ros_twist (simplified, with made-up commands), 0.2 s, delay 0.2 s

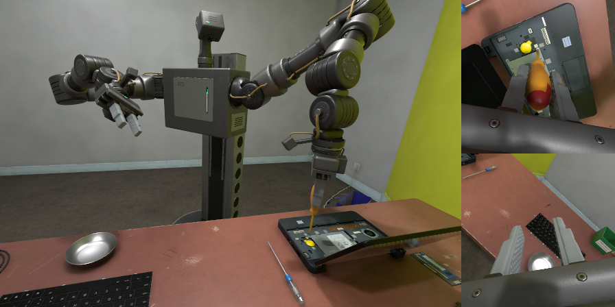R 521 132 275, 33 83 -46, 82 -1 57, 36. L 329 561 132, 0 0 -100, -98 -18 0, 25. Camera 835 606 389, -82 -48 -32, -52 85 5

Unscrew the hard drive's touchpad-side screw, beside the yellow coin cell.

right_twist: {linear: {x: 0.000, y: 0.000, z: 0.000}, angular: {x: 0.00, y: 0.00, z: 0.00}}
right_gripper: {position: 0.036}
left_twist: {linear: {x: 0.003, y: -0.002, z: 0.002}, angular: {x: 0.01, y: 0.02, z: 2.05}}
left_gripper: {position: 0.000}
